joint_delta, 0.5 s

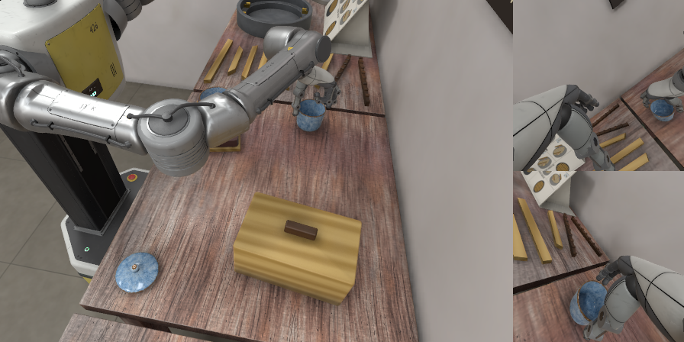R joints 86 28 -63 73 -111 65 -151, 696 103 71, 2 2 -100, 83 56 2, 86, tips 10 -1 134, 25 102 136, 7 102 135, -11 43 71. L joints 91 77 -53 115 83 -89 59, 623 281 306, 3 0 -100, -100 0 -3, 104, tips 9 10 133, 25 -112 135, 6 -113 135, -11 -113 131. Torso joints 572. Camera 682 -624 608, -12 64 -76, 98 22 3

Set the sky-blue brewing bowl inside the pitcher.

R499501499502499499501491t501504500i500493500m500497500r500500500
